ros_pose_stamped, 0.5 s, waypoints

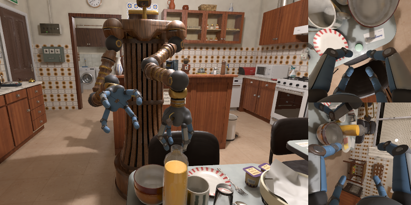R 863 -151 1002, 91 24 -34, 41 -62 67, 148, tips 0 -84 179, 83 0 179, 0 83 179, -83 0 179. L 840 72 851, 0 0 -100, 27 -96 0, 64, tips 0 42 179, 42 0 179, 0 -42 179, -42 0 178. Camera 1525 -112 1222, -96 12 -25, 12 99 1
right_pose: {position: {x: 0.8627, y: -0.1512, z: 1.0019}, orientation: {x: 0.709, y: 0.407, z: 0.556, w: 0.150}}
right_gripper: {position: 0.1477}
right_thumb: {thumb_x: 0.0000, thumb_y: -0.0840, thumb_z: 0.1792}
right_index: {index_x: 0.0833, index_y: 0.0000, index_z: 0.1791}
right_middle: {middle_x: 0.0000, middle_y: 0.0834, middle_z: 0.1791}
right_ring: {ring_x: -0.0833, ring_y: 0.0000, ring_z: 0.1790}
left_pose: {position: {x: 0.8399, y: 0.0721, z: 0.8512}, orientation: {x: 0.991, y: 0.134, z: -0.001, w: 0.001}}
left_gripper: {position: 0.0642}
left_thumb: {thumb_x: 0.0000, thumb_y: 0.0422, thumb_z: 0.1788}
left_index: {index_x: 0.0416, index_y: 0.0000, index_z: 0.1787}
left_middle: {middle_x: 0.0000, middle_y: -0.0416, middle_z: 0.1787}
left_ring: {ring_x: -0.0421, ring_y: 0.0000, ring_z: 0.1784}

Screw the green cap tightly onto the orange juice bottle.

right_pose: {position: {x: 0.8631, y: -0.1515, z: 1.0009}, orientation: {x: 0.709, y: 0.407, z: 0.555, w: 0.150}}
right_gripper: {position: 0.1480}
right_thumb: {thumb_x: 0.0000, thumb_y: -0.0841, thumb_z: 0.1791}
right_index: {index_x: 0.0839, index_y: 0.0000, index_z: 0.1793}
right_middle: {middle_x: 0.0000, middle_y: 0.0839, middle_z: 0.1793}
right_ring: {ring_x: -0.0839, ring_y: 0.0000, ring_z: 0.1793}
left_pose: {position: {x: 0.8488, y: 0.0724, z: 0.7418}, orientation: {x: 0.990, y: 0.139, z: 0.001, w: 0.000}}
left_gripper: {position: 0.0649}
left_thumb: {thumb_x: 0.0000, thumb_y: 0.0424, thumb_z: 0.1788}
left_index: {index_x: 0.0427, index_y: 0.0000, index_z: 0.1785}
left_middle: {middle_x: 0.0000, middle_y: -0.0427, middle_z: 0.1784}
left_ring: {ring_x: -0.0424, ring_y: 0.0000, ring_z: 0.1785}
